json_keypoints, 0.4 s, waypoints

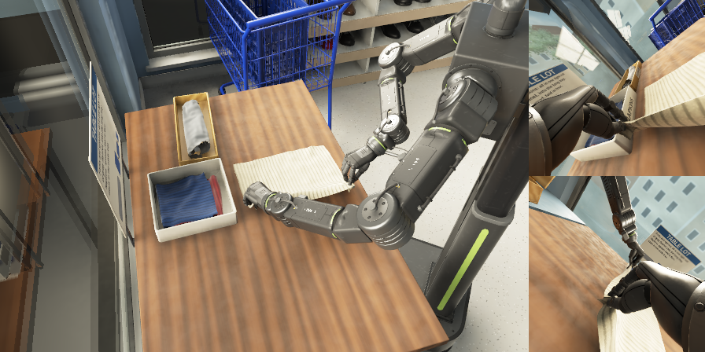R 300 167 913, 17 30 -94, 60 72 34, 0, tips 13 31 105, 18 41 105, 2 39 106, -11 38 102, -23 40 92. L 534 342 907, 38 -19 -91, -81 41 -42, 0, tips 11 -32 105, 20 -40 105, 2 -40 106, -11 -38 102, -24 -40 92. Base. Camera 127 1059 1906, 31 -60 -74, -90 -43 -3
{"right": {"points": [279.8, 130.7, 1025.4, 294.4, 159.3, 909.3, 306.4, 173.8, 916.1], "thumb": [12.6, 31.5, 105.1], "index": [17.5, 41.3, 105.2], "middle": [1.9, 39.2, 105.9], "ring": [-10.8, 38.0, 102.3], "little": [-23.0, 39.7, 91.7]}, "left": {"points": [489.0, 365.3, 1015.5, 525.9, 346.5, 902.4, 542.1, 338.4, 910.9], "thumb": [11.1, -31.9, 104.5], "index": [19.7, -39.6, 104.7], "middle": [1.7, -39.8, 106.0], "ring": [-10.7, -38.2, 102.2], "little": [-23.6, -39.9, 91.9]}, "base": [0.0, 0.0, 0.000]}

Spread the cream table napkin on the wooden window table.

{"right": {"points": [256.9, 165.0, 989.0, 266.7, 191.4, 871.9, 278.7, 206.1, 877.9], "thumb": [14.6, 53.8, 95.9], "index": [16.0, 27.1, 98.5], "middle": [3.8, 31.7, 101.9], "little": [-23.0, 39.6, 91.7]}, "left": {"points": [468.6, 394.4, 982.3, 500.9, 377.5, 867.6, 517.1, 368.6, 875.2], "thumb": [14.6, -51.4, 96.7], "index": [16.6, -30.6, 100.4], "middle": [4.1, -31.9, 102.1], "ring": [-10.6, -37.9, 102.2], "little": [-23.5, -39.9, 91.9]}, "base": [-0.1, 0.0, 0.000]}
